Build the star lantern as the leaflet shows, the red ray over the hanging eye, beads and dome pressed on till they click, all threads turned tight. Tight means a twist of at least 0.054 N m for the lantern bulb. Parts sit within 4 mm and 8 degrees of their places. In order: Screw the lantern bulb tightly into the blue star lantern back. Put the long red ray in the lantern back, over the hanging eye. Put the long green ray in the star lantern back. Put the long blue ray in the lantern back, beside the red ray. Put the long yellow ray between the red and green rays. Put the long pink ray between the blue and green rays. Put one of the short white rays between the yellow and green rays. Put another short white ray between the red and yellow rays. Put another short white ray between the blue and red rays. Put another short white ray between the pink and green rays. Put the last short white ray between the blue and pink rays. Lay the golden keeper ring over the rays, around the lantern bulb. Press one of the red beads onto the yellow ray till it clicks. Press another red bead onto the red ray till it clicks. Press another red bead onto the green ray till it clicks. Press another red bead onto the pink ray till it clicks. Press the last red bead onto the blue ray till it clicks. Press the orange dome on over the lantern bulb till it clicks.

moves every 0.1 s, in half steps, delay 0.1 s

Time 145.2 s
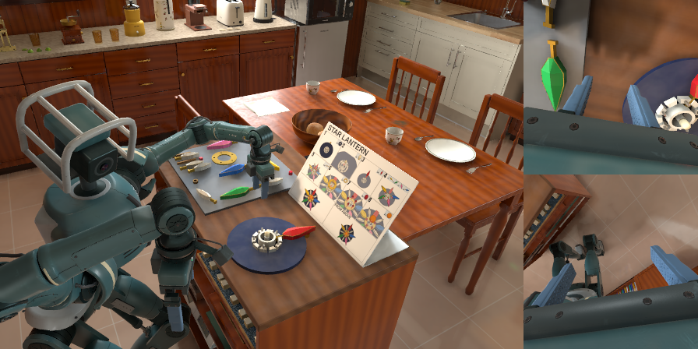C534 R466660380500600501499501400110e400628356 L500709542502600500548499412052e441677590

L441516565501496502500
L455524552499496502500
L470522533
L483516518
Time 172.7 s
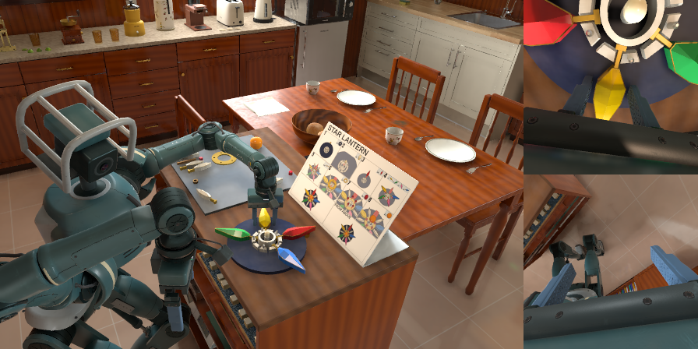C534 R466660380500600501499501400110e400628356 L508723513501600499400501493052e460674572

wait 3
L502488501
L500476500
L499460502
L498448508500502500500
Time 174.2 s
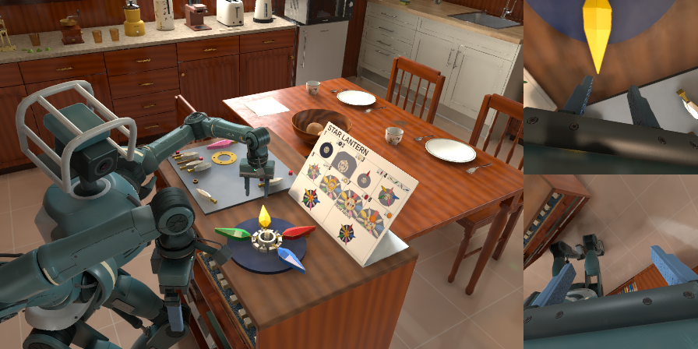C534 R466660380500600501499501400110e400628356 L499710540501600498401501516052e441672590

L470502595500524500500e433506540
L469500597500524500500
L467498597500524500500
L468500595500524500500
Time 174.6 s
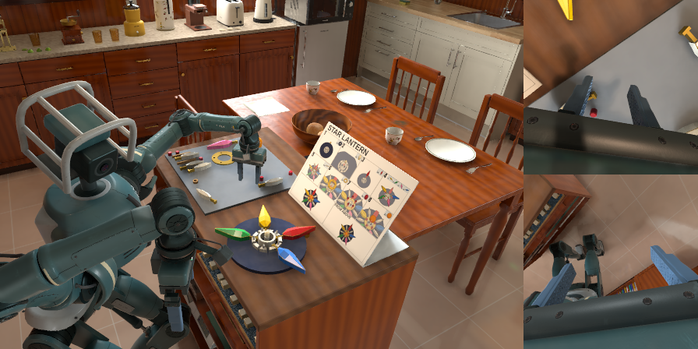C534 R466660380500600501499501400110e400628356 L492710562501600499406502534052e426675598

L470500595502524501500
L470500595502524501500
L469500597502524501500
L469500597500524500500
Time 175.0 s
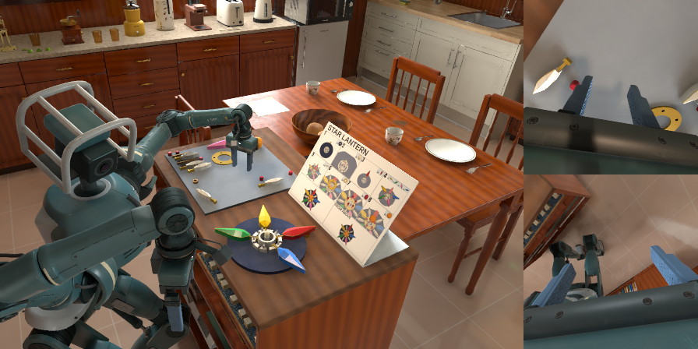C534 R466660380500600501499501400110e400628356 L485710583501600499414501551052e414678601

L468500595500524500500
L468500595500524500500
L469500597502524501500
L470500595502524501500
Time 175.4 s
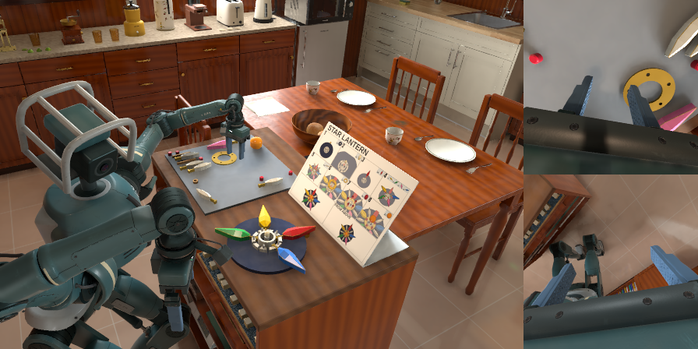C534 R466660380500600501499501400110e400628356 L478710605501600499425502566052e406681603

L470500595500524500500
L470500595500524500500
L470504595502524501500
L471508590502522499500
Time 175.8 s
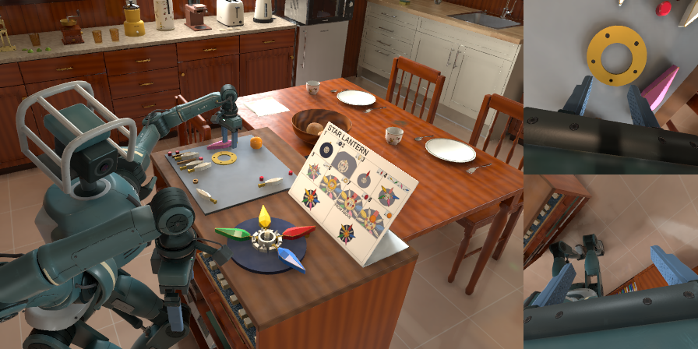C534 R466660380500600501499501400110e400628356 L471710626501600499438502579052e404681603

L476514579501520498500
L481522563500516500500
L488522542502512501500
L493516525
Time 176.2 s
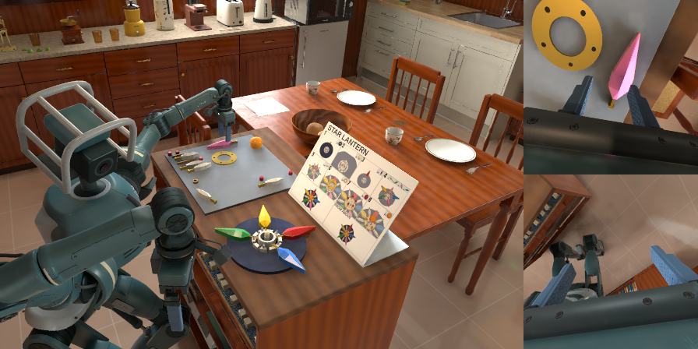C534 R466660380500600501499501400110e400628356 L465714642501600498450502586052e405681603

L497508512502502501500
hold
hold
hold
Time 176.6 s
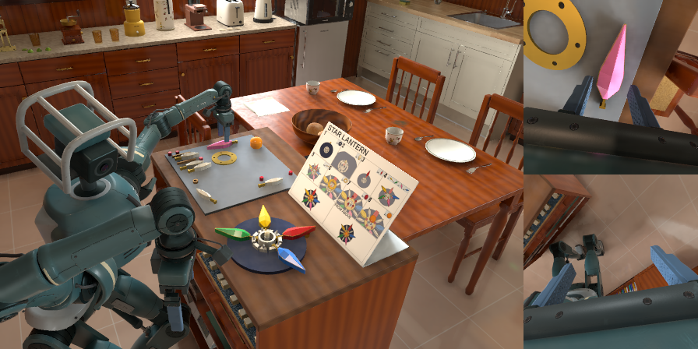C534 R466660380500600501499501400110e400628356 L465715645501600499451501587052e406681603

L502514499500502500500
L504526499
L502532501
L500532500501500498500
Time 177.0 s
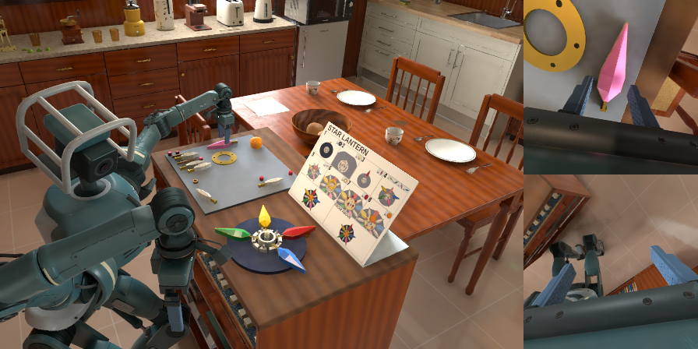C534 R466660380500600501499501400110e400628356 L465719645501600499452501588052e405681603

L500522500
L500512500
L500506500
hold
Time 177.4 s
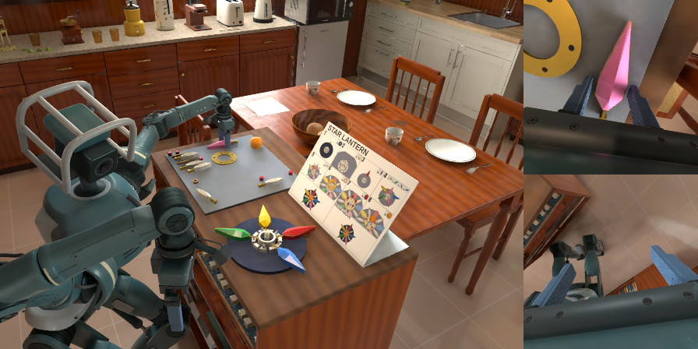C534 R466660380500600501499501400110e400628356 L465723645501600500452501588052e403682603

hold
L500500500500500500460
L500500500500500500460
L500500500500500500460
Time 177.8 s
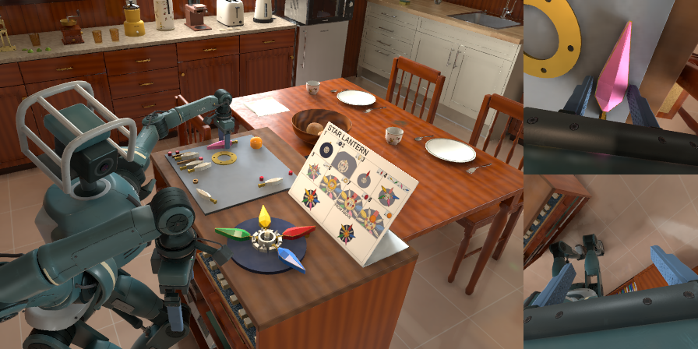C534 R466660380500600501499501400110e400628356 L465724645501600499452501588042e403682603

L500500500500500500462
hold
hold
L500488500
L500476500
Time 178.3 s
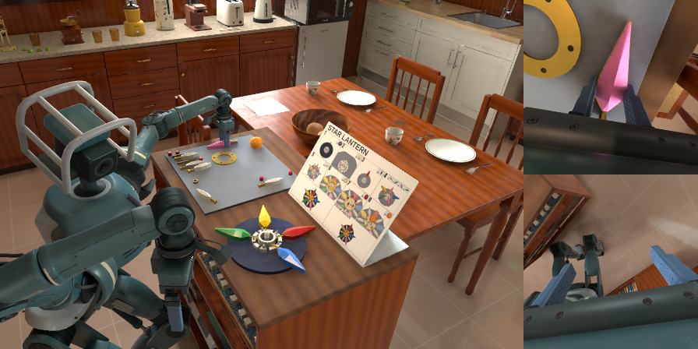C534 R466660380500600501499501400110e400628356 L465723645501600499452501588037e403682603

L501458498
L502444492500498500500
L504444478
L506456462499496502500
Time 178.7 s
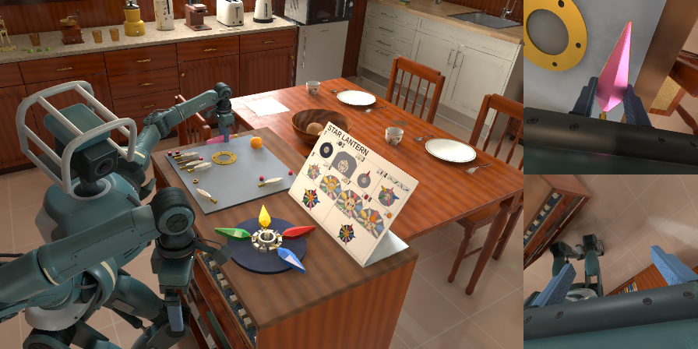C534 R466660380500600501499501400110e400628356 L465713643502600500451501587037e405681603

L512476441499494502500
L515492421500494500500
L515498409500492500500
L517500401498492499500
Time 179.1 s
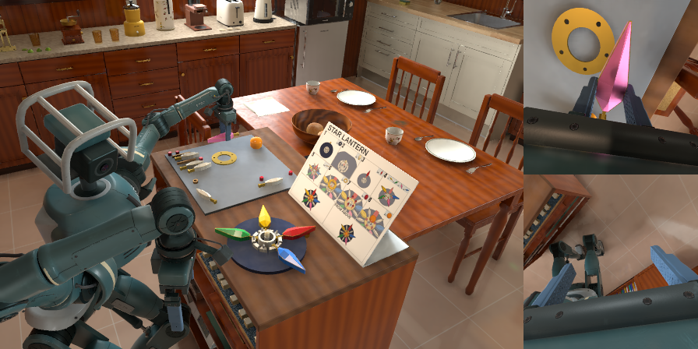C534 R466660380500600501499501400110e400628356 L468709629501600500448500585037e402681603

L520502398498492501500
L520500398498490501500
L520500398498490499500
L518502397498492499500
